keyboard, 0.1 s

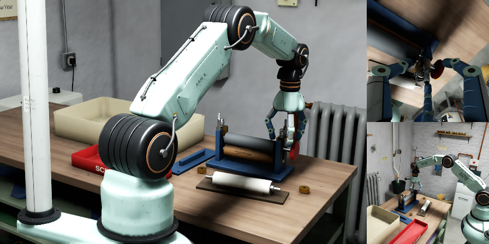R 311 509 1451, -1 100 -1, 85 0 -53, 70, tips 0 -43 147, 37 21 147, -37 22 147. Base. Camera 638, 0 30 95, 100 0 0

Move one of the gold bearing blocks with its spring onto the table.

-
